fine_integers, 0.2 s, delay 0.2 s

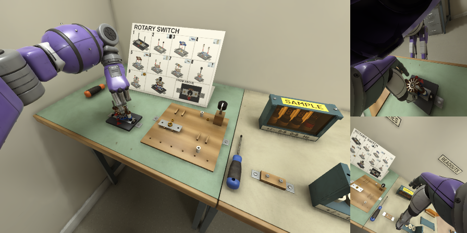R 415 -64 425, 0 0 -100, 100 0 0, 96, tips 15 -12 123, 21 106 124, 4 106 125, -13 107 122. L 480 393 66, -3 0 -100, 61 79 -2, 36, tips 15 -11 125, 15 -81 125, 6 -43 71, -10 -40 64. Base. Head 25 42. Camera 181 35 393, 67 31 -67, 42 -91 0
41517,-6434,42456,22199,22224,-19,9600,1493,-1203,12306,2112,10564,12424,394,10632,12533,-1255,10667,12163,48017,39271,6599,-10094,-29418,160,3616,1459,-1103,12470,1536,-8098,12528,592,-4339,7141,-973,-4003,6370,0,0,0,4358,7339

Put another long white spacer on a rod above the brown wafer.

41526,-6440,42450,22200,22224,-19,9600,1492,-1200,12307,2112,10562,12425,393,10631,12533,-1256,10666,12164,48030,39264,7895,-10092,-29416,159,2314,1483,-2249,12469,1536,-6897,12527,592,-4339,7441,-973,-4018,6598,10,-6,-3,4358,7335
